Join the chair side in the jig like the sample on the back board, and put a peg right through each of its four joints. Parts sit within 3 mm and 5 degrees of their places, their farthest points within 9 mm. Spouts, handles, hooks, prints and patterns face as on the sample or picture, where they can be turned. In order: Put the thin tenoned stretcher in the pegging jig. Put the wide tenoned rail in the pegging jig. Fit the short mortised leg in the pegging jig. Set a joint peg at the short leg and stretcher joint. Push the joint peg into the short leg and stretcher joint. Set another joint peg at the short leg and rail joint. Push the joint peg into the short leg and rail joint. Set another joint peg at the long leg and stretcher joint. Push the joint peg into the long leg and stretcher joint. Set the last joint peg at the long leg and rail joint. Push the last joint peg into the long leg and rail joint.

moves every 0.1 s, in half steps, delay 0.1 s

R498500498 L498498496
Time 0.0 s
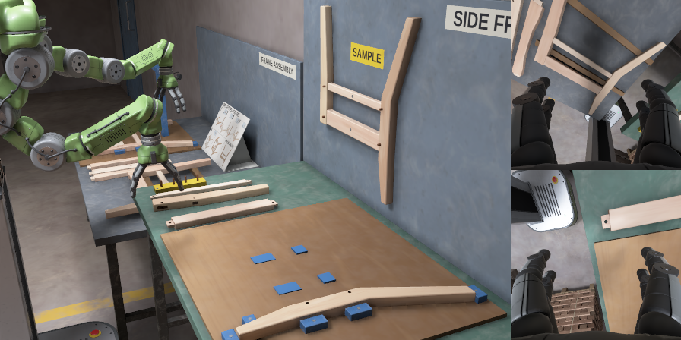C521 R416663648501600502597498523126t518426647i518574647m482574647r482426647e343626632 L397650847500600500579500439126t518574647i518426647m482426647r482574647e351596786

L498498496
Re508514501 Le502496500
R500500496
Re510514501 Le502498498
hold
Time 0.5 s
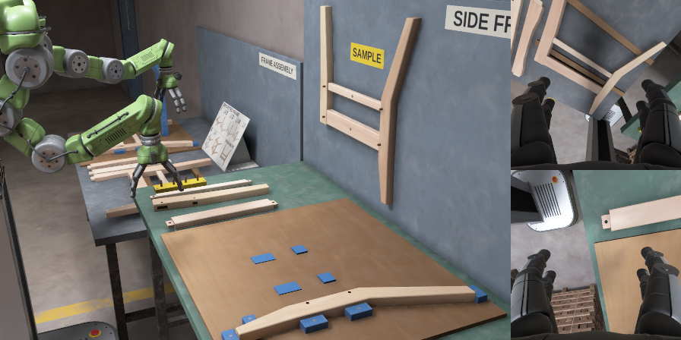C521 R416664648501600502597498523126t518426647i518574647m482574647r482426647e344629632 L397650847500600500579500439126t518574647i518426647m482426647r482574647e351596786

hold
R498498498
hold
hold
B502497503
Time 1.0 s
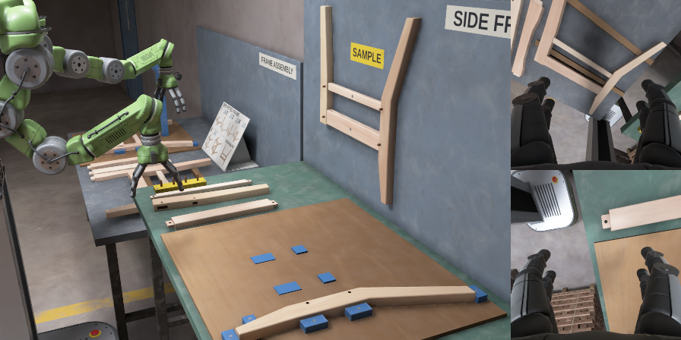C521 R416663648501600502597498523126t518426647i518574647m482574647r482426647e344629632 L397650847500600500579500439126t518574647i518426647m482426647r482574647e351596786

B508490512
B516479525
B525468537
B532460546
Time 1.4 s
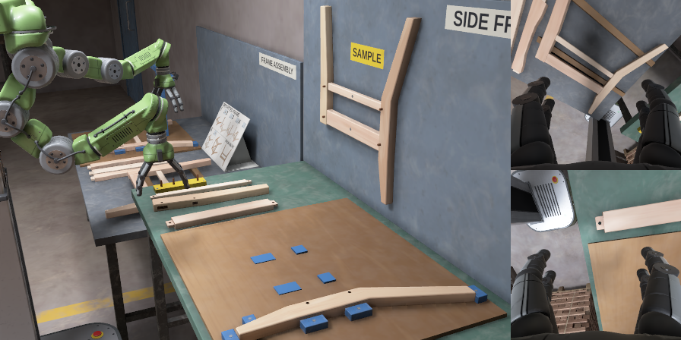C521 R422663650502600502596498528126t518426647i518574647m482574647r482426647e351629631 L392650849500600499582499443126t518574647i518426647m482426647r482574647e351595785

B536455552
B538452556
B538453555
B535457552
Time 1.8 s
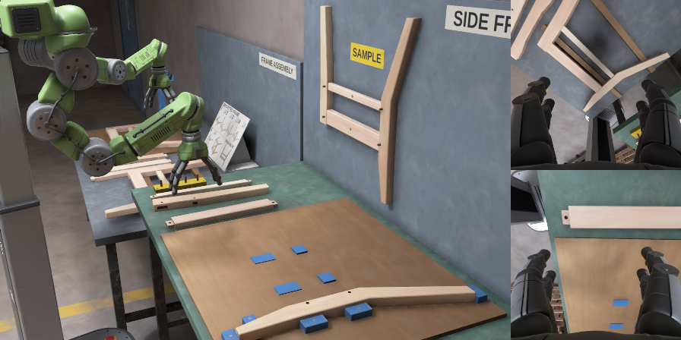C521 R451664658500600503589498545126t518426647i518574647m482574647r482426647e385629627 L387650848500600500591500459126t518574647i518426647m482426647r482574647e356595778

B530464544
B523471534
B515481523
B506492511
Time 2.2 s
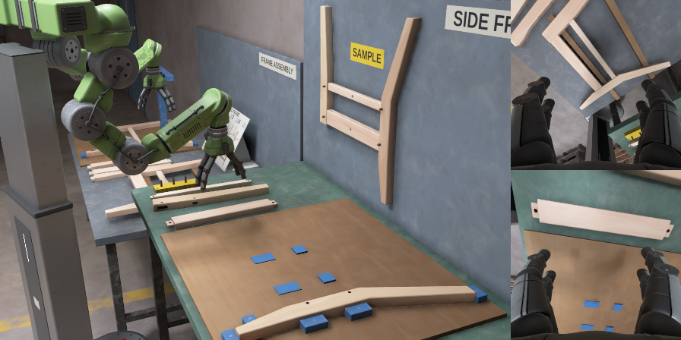C521 R467664666500600502584499554126t518426647i518574647m482574647r482426647e403629628 L382650848500600500595500469126t518574647i518426647m482426647r482574647e358596775

hold
hold
hold
hold
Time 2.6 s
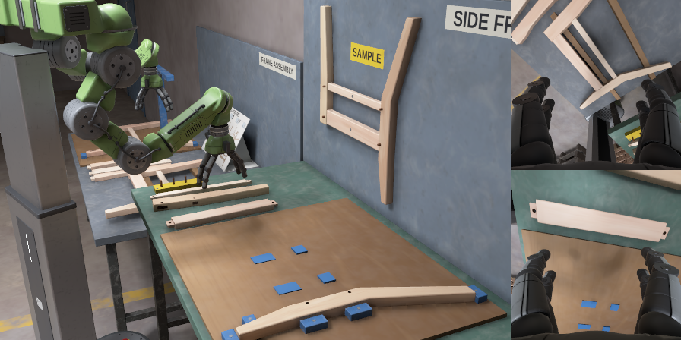C521 R465663667501600502584498555126t518426647i518574647m482574647r482426647e404629628 L379650848500600500595500470126t518574647i518426647m482426647r482574647e357596775

hold
hold
hold
hold
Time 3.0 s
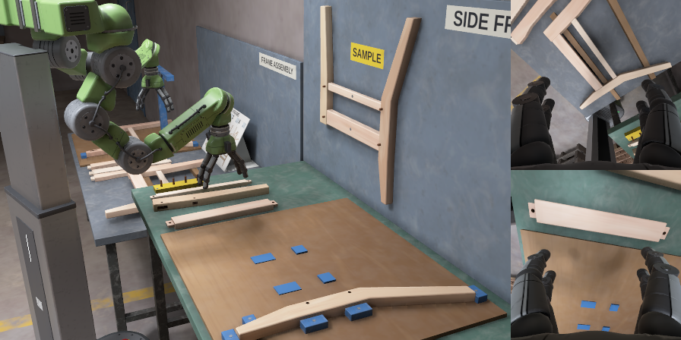C521 R466664667500600502584499555126t518426647i518574647m482574647r482426647e404629628 L381650848500600500595500470126t518574647i518426647m482426647r482574647e358595775

hold
R491504511502492496500t500505500i500495500m500495500r500505500 L479496492510496497500
R487510528503482494500t500510500i500490500m500490500r500510500e494514497 L462496488517492494500
R481516543505474489500t500511500i500489500m500489500r500511500e489512495 L446498482525490493500
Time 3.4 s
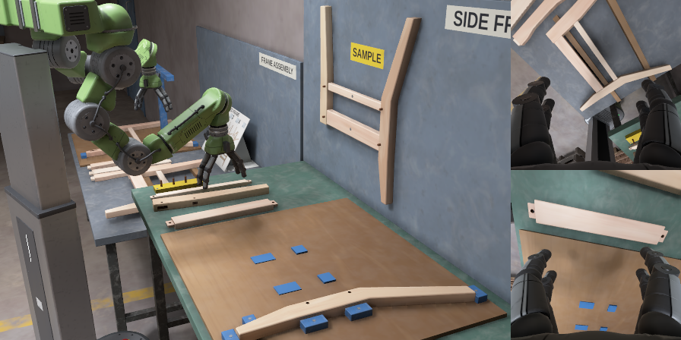C521 R464665670503600503580496560120t518432647i518568647m482568647r482432647e403631628 L376650848502600506596500473126t518574647i518426647m482426647r482574647e355604771

R478518551508470487500t500509500i500489500m500489500r500511500e487510493 L433494482531488492500
R474520555509468489500t500507500i500489500m500489500r500511500 L419494478531484492500
R475518557509468489500t500505500i500489500m500489500r500511500 L411492476532482494500
R475520559509466489500t500505500i500489500m500489500r500511500 L403494477526480497500
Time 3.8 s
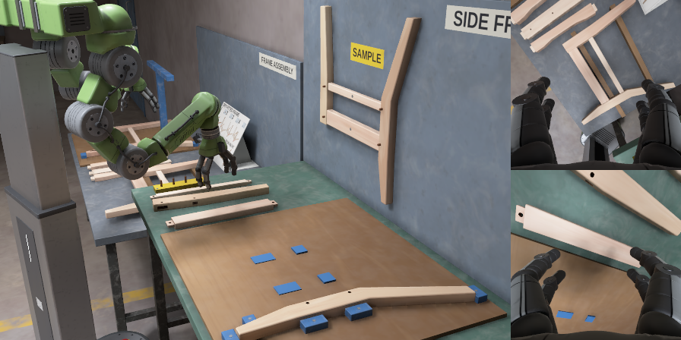C521 R459669683510599510563486576095t518443647i518554647m482554647r482446647e401634626 L360648844505595531599500483126t518574647i518426647m482426647r482574647e345623757

R475522559507464491500t500506500i500489500m500489500r500511500 L399494478520480498500
R475522561505464493500t500508500i500489500m500489500r500511500 L397494478514480498500
R475522561503464494500t500509500i500489500m500489500r500511500 L397494480508480501500
R473522562503464496500t500509500i500490500m500490500r500510500 L395492480504478502500
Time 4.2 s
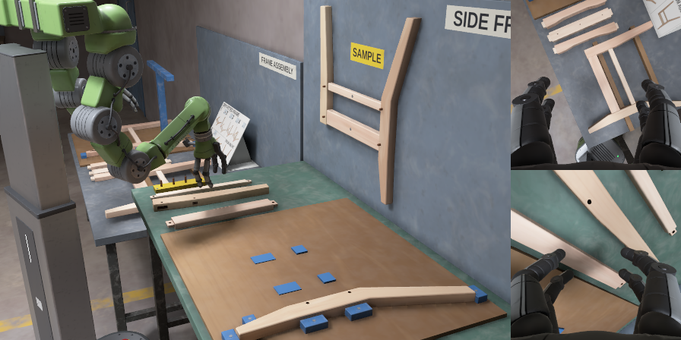C521 R454674696512598516539480590073t518452647i518541647m482541647r482459647e402637628 L337647840501591542600500498126t518574647i518426647m482426647r482574647e336631748

R475520561502464498500t500509500i500495500m500495500r500505500 L395492478502478502500
R475520561498464498500t500508500i500496500m500496500r500504500 L397494478502478502500
R475520561494464499500t500501500i500499500m500499500r500501500 L399492480504478502500
R477518561494466501500t500509499i500484497m500484497r500516497 L409492481504482503500
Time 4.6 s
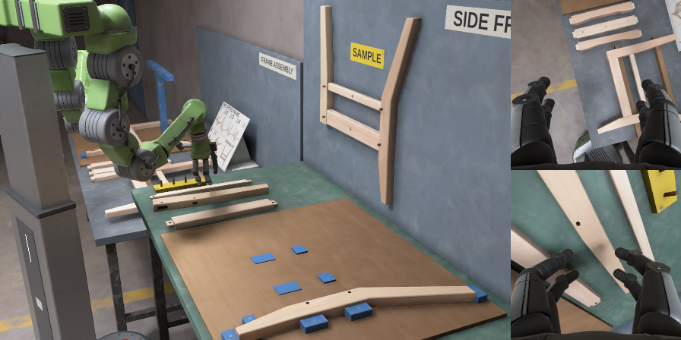C521 R448679711509598517513482598058t518461647i518535647m482535647r482465647e406637635 L314646836494590544599500515126t518574647i518426647m482426647r482574647e328632745

R477518559492466503500t500503500i500499500m500499500r500501500 L421494483506484503500
R477520557490466503500t500503500i500499500m500499500r500501500 L444494487506488501500
R479518557488468503500t500501500i500507501m500507501r500493501 L465496490504492502500
R478518555488468503500 L483496494
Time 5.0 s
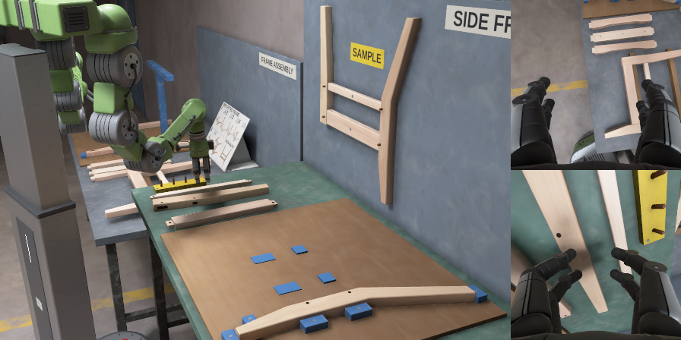C521 R443683722505599511491489599050t518465647i518531647m482531647r482469647e409636644 L302645834489588546597500523126t518574647i518426647m482426647r482574647e325633743

R478518553488468503500 L494498497
R481522547488472503500
R484528538490478503500
R491530523494486503500
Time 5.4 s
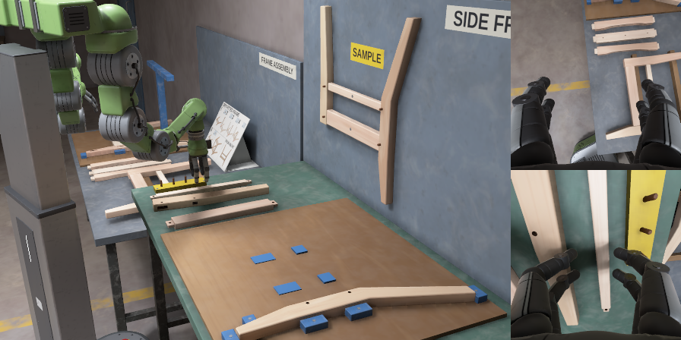C521 R438689735500600501468499595052t518466647i518534647m482534647r482466647e413631661 L300645834488588547597500524126t518574647i518426647m482426647r482574647e324633743

R495526509498494500500
R498514500
R500502498502500500500
hold
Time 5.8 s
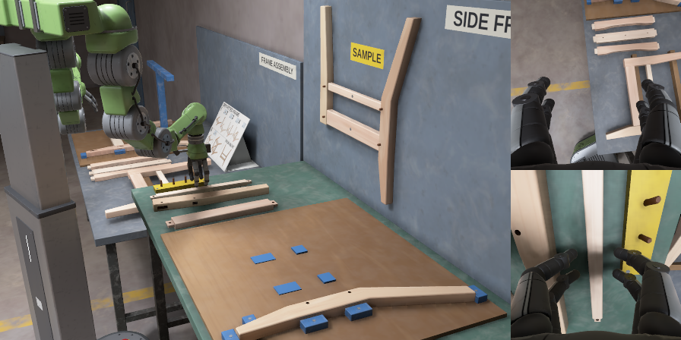C521 R438692736500600500465500594052t518466647i518534647m482534647r482466647e413631663 L300645833488588547597501524126t518574647i518426647m482426647r482574647e324633742

R500500496
hold
hold
R500498496 L502496496
R501498494
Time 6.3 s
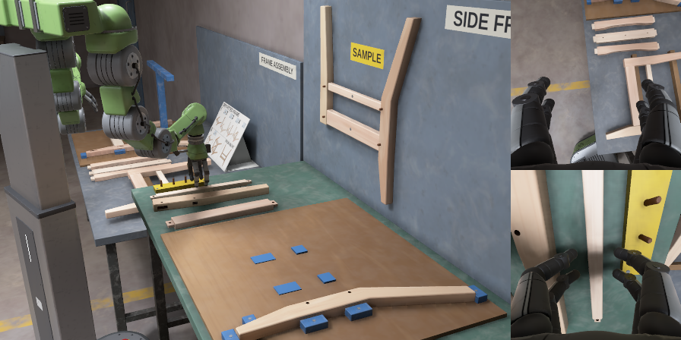C521 R438693736500600500465500594052t518466647i518534647m482534647r482466647e413631663 L300645834488588546597501524126t518574647i518426647m482426647r482574647e324633742

hold
hold
L500498496
hold
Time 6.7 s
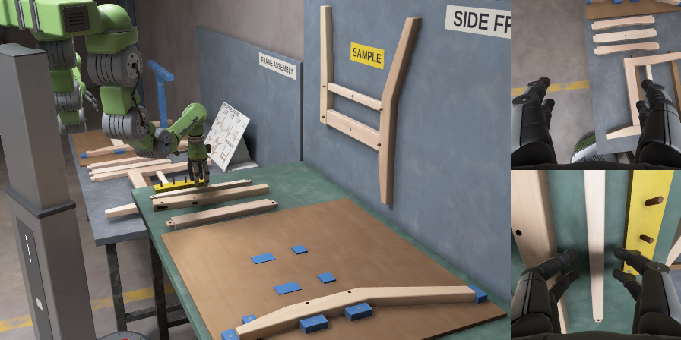C521 R438693736500600500465500594052t518466647i518534647m482534647r482466647e413631662 L301645833488588547597501524126t518574647i518426647m482426647r482574647e324633742

R500506500t500505500i500495500m500495500r500505500
R502520502
R504532502t500505500i500495500m500495500r500505500
R504536500t500505500i500494500m500494500r500506500
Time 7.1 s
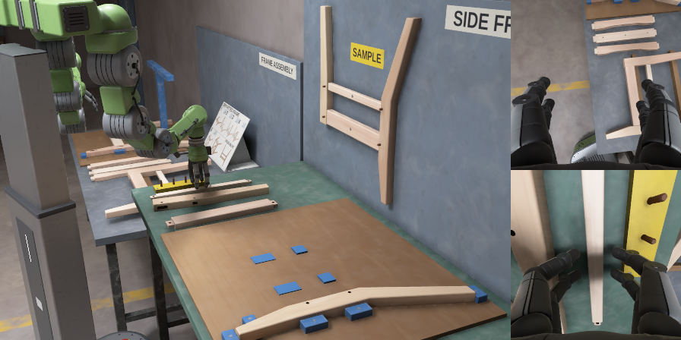C521 R438696736500600500465500594044t518470647i518530647m482530647r482470647e413631663 L301645833488588547597501524126t518574647i518426647m482426647r482574647e324633742

R502528498t500505500i500494500m500494500r500506500
R500518496t500505500i500494500m500494500r500506500
R500508496t500505500i500494500m500494500r500506500
Rt500505500i500494500m500494500r500506500
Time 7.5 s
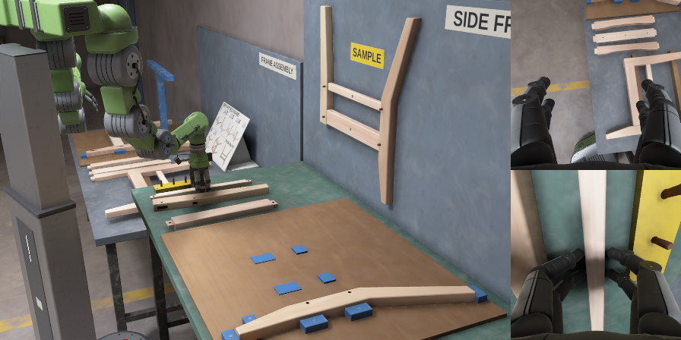C521 R439701736500600500465500594029t518477647i518523647m482523647r482477647e413633664 L301645833488588547597501524126t518574647i518426647m482426647r482574647e324633742

Rt500505500i500494500m500494500r500506500
R500500498t500503500i500499500m500499500r500503500
R500500498t500514494i500479491m500479491r500521491
Rt500528486i500461478m500461478r500539478
Rt500537478i500450464m500450464r500550464
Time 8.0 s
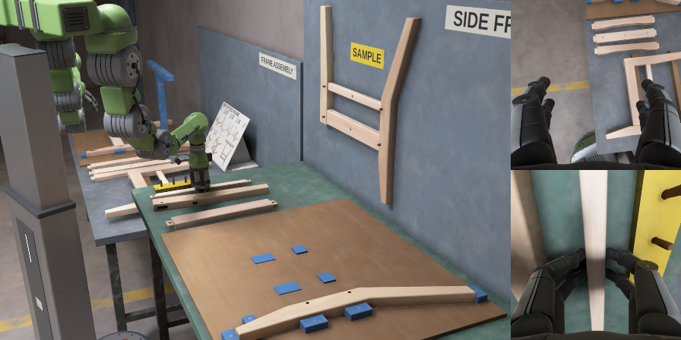C521 R438701736500600500465500594022t518481646i518520646m482519646r482481646e413633663 L301645833488588547597501524126t518574647i518426647m482426647r482574647e324633742

Rt500535478r500548465
Rr500548466
Rt500534479
hold
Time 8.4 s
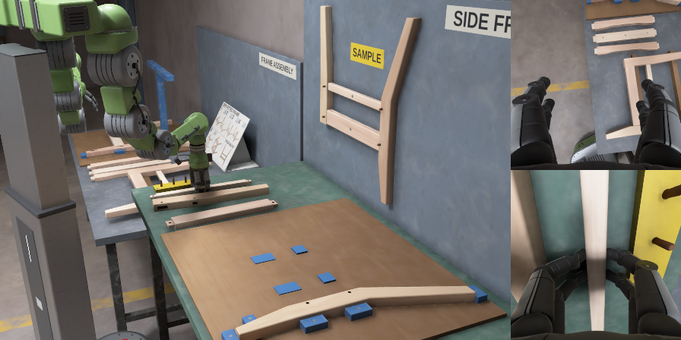C521 R438702736500600500465500594020t518483645i518519646m482519646r482482646e413633663 L301645833488588547597501524126t518574647i518426647m482426647r482574647e324633742

R500496498
hold
hold
hold
R500472498
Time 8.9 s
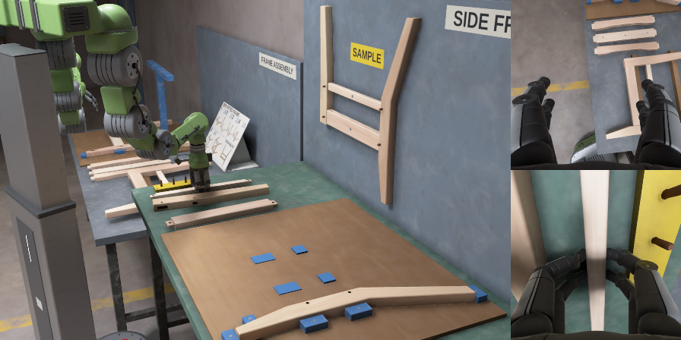C521 R438701736500600500465500594020t518483645i518519646m482519646r482482646e413633663 L301645833488588547597501524126t518574647i518426647m482426647r482574647e324633742

R502444496
R510426483500504500500
R520424463500510500500
R537442437500518500500
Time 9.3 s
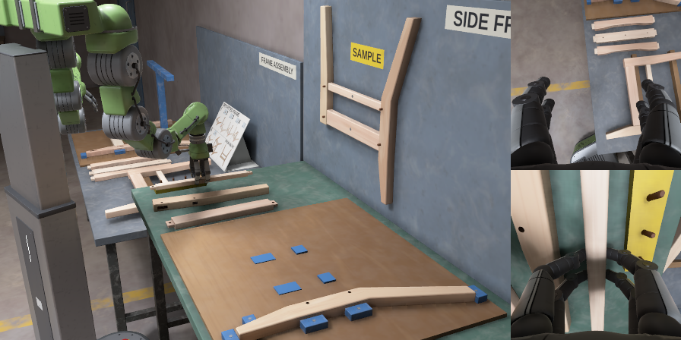C521 R441687733500600501469500595020t518483645i518519646m482519646r482482646e413631660 L301645833488588546597501524126t518574647i518426647m482426647r482574647e324633742

R552470417500526500500
R559488406498530500500
R561496402498530500500
R561500402498530500500
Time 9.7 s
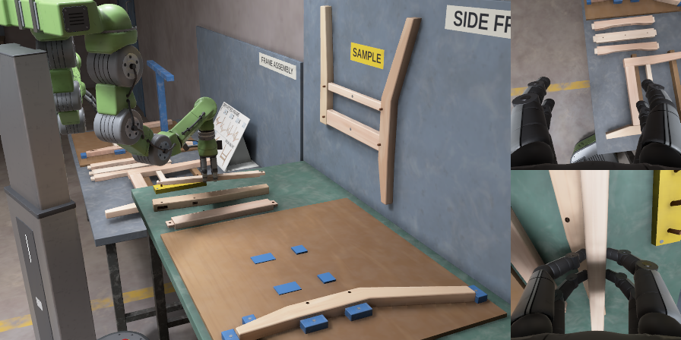C521 R451683717500600501486499599020t518483645i518519646m482519646r482482646e414633652 L301645833488588547597500524126t518574647i518426647m482426647r482574647e324633742

R561500402498530500500
R561500404498530500500
R561500404498530500500
R561500402498530500500
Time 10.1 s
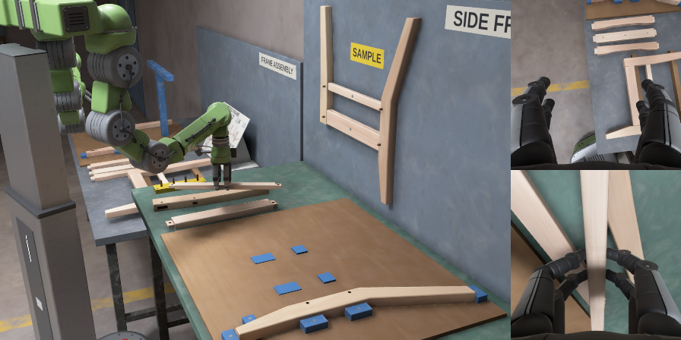C521 R466683695499600501511500599020t518483645i518519646m482519646r482482646e414635640 L301645833488588547597500524126t518574647i518426647m482426647r482574647e324633742

R561500402500530498500
R561500404500530498500
R559500402498530500500
R561500404498530500500
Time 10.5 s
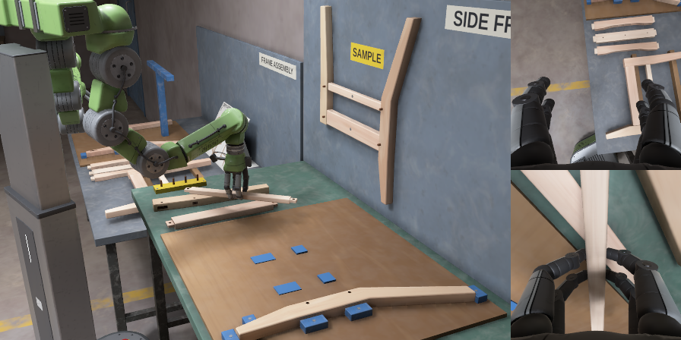C521 R479683674499600501533499594020t518483645i518519646m482519646r482482646e415635635 L301645833488588547597500524126t518574647i518426647m482426647r482574647e324633742

R561500404498530498500
R561500402498530498500
R561500404498530498500
R561500404498530500500e537490486
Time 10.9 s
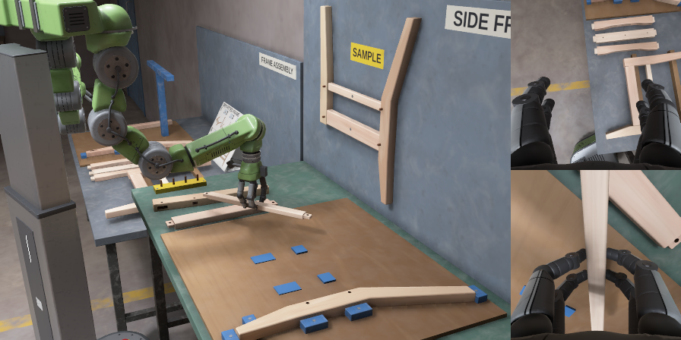C521 R491683657500600501551500586020t518483645i518519646m482519646r482482646e419635632 L301645833488588547597500524126t518574647i518426647m482426647r482574647e324633743

R561498404500530500500e541486485
R561498404500530498500e544486483
R559500404498530498500
R559498404498530498500
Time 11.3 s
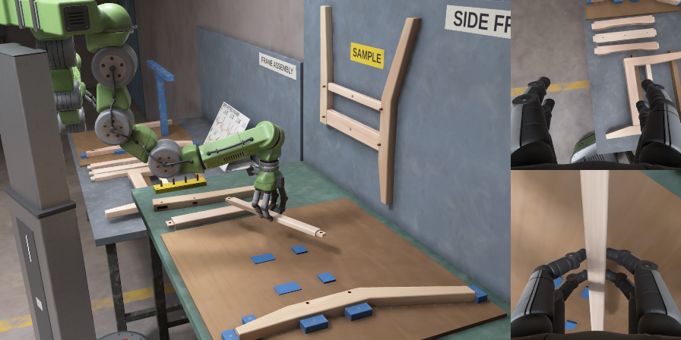C521 R505684636500600501569500573020t518483645i518519646m482519646r482482646e428632629 L301645833488588547597500524126t518574647i518426647m482426647r482574647e324633742

R559498404498530498500
R559498404498530498500
R559500406500530500500
R559506408500528500500
